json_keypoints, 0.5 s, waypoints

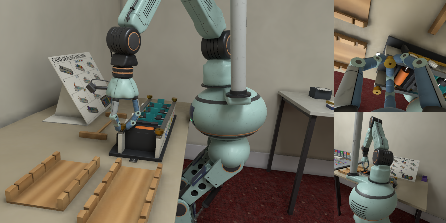R 270 418 101, 1 0 -100, -18 -98 0, 20, tips 0 -18 145, 15 8 146, -16 9 146. Base. Camera 61 1135 368, 9 -96 -28, -99 -12 7
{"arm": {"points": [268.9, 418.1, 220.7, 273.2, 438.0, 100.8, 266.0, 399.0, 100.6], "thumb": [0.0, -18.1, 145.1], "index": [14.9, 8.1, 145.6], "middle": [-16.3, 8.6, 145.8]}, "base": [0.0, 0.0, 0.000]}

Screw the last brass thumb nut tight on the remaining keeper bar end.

{"arm": {"points": [268.8, 418.3, 223.2, 268.4, 442.4, 103.3, 270.2, 395.2, 103.1], "thumb": [0.0, -22.9, 145.5], "index": [18.9, 10.7, 146.1], "middle": [-19.8, 11.2, 146.2]}, "base": [-0.1, 0.1, 0.000]}
